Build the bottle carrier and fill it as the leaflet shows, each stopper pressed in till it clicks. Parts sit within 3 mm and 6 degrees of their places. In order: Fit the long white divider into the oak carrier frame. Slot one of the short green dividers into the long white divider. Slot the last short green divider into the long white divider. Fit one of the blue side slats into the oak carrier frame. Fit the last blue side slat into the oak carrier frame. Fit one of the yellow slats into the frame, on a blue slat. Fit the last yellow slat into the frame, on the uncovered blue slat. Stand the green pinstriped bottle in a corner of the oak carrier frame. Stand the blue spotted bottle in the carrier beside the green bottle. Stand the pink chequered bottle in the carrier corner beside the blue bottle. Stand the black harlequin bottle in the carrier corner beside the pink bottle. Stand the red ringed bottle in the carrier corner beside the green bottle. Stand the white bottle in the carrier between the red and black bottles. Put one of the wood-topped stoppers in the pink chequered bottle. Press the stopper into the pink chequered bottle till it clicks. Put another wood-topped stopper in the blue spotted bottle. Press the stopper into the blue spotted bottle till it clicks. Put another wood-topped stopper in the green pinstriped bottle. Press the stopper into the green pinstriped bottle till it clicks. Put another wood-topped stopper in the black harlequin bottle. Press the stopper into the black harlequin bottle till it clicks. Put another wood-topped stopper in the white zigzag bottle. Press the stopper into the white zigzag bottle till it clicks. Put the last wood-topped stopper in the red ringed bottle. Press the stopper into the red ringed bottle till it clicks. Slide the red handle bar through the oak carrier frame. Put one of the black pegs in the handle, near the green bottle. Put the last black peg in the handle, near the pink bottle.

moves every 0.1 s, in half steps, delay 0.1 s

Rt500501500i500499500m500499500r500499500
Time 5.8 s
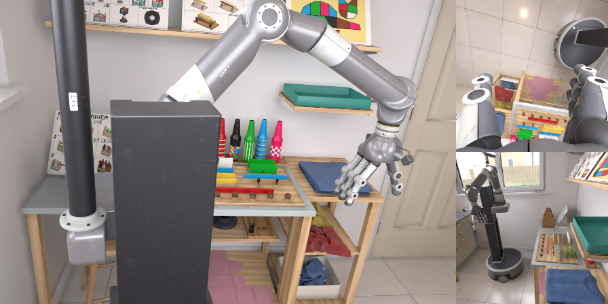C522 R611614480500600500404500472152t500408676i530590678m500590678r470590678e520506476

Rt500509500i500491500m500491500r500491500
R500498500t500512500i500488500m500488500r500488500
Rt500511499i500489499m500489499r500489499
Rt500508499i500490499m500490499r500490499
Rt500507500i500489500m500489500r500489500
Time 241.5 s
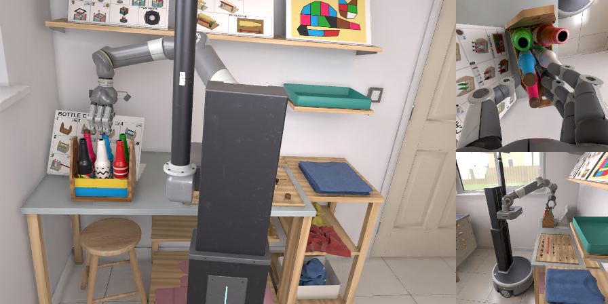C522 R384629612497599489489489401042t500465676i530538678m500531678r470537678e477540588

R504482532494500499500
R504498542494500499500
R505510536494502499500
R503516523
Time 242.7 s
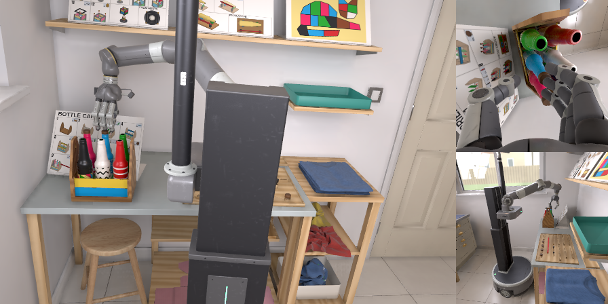C522 R385629621496598482489482402044t500465676i530533678m500532675r470533678e474546589

R500528503
R500508503m500501506
R500486503e505488496
R503466500m500501504
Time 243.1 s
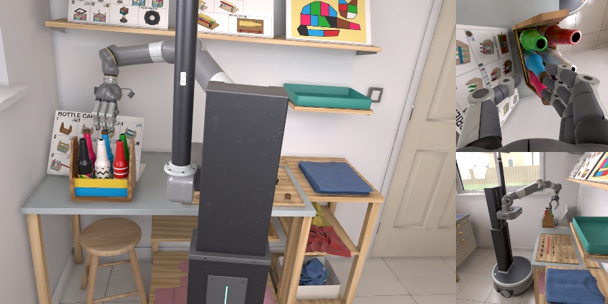C522 R385628621497598482489481402044t500465676i530533678m500533678r470533678e473546589

R513448498m500500501
R544458495503504500500m500499498
R577484492502508499500m500499497
R597508492500508500500
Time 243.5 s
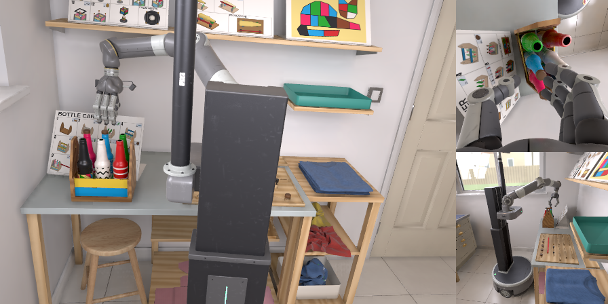C522 R389620620497599484487484402045t500465676i530533678m500533681r470533678e479539588

R600520489500506500500e601468514
R600530489499506498500
R598534491499506498500
R597536489500506500500
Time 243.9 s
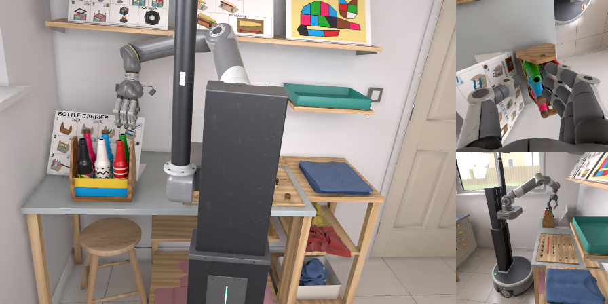C522 R411624618497599485482485403044t500465676i530533678m500533678r470532678e501530590

R596536487500506500500
R596538490499506498500e576492495
R596540490499506498500
R596540490499506498500
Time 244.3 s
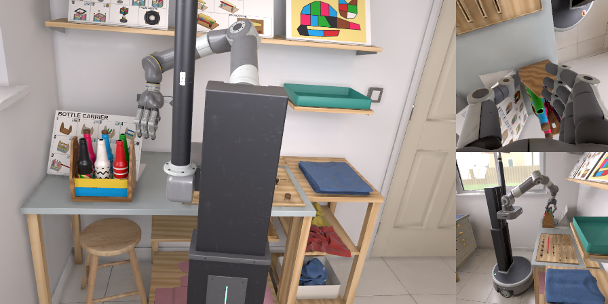C522 R432632616496599486477486404044t500465676i530533678m500533678r470533678e519526589

R596538490500506500500
R596540490500504500500
R596540490499504498500e566502485
R596540490499506498500
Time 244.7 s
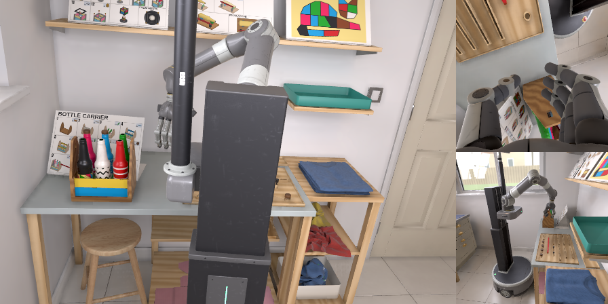C522 R453641613495599487473486405044t500465676i530533678m500533678r470532678e534524585

R593540490500506500500
R594540489500506500500
R594540489500506500500
R594542491500506500500
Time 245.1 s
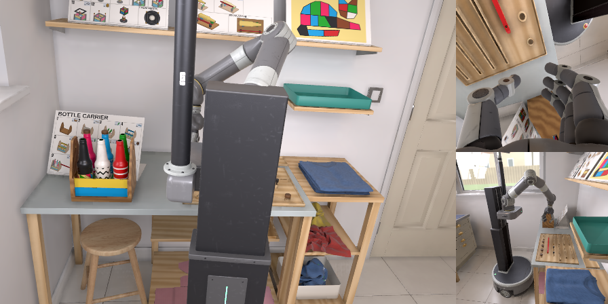C522 R474651611495599487469486406044t500465676i530533678m500533678r470533678e548525580

R594542491e553510477
R593542490500504497500e550510477
R592544488500506497500e547512477
R593546490500506500500
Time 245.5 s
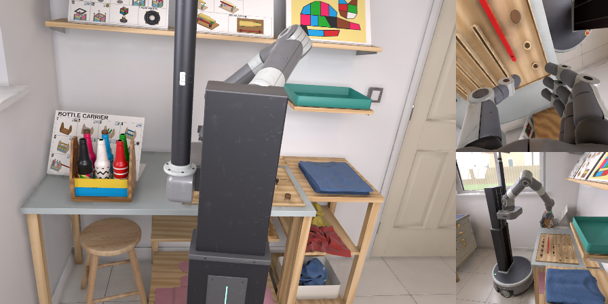C522 R495660609494599487466486407044t500465676i530533678m500533678r470533678e560526575

R591550491500506500500
R588554491502508499500
R578558491502506499500
R560558492502506499500
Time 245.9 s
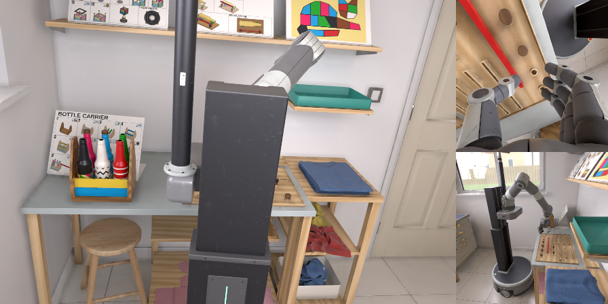C522 R516671606494599487461486409044t500465676i530533678m500533678r470532678e571531570

R540554497
R519534498e510524507
R504512499
hold
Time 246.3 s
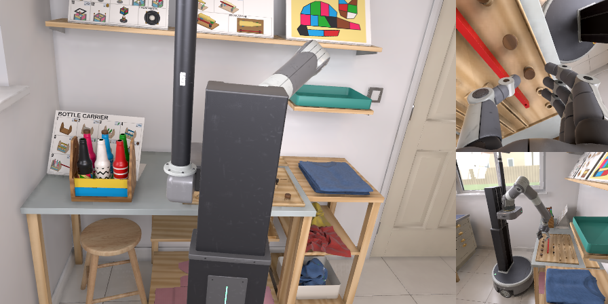C522 R525683605493599488458486410044t500465676i530533678m500533678r470532678e575537571

hold
hold
R501516502499502498500
R500532503
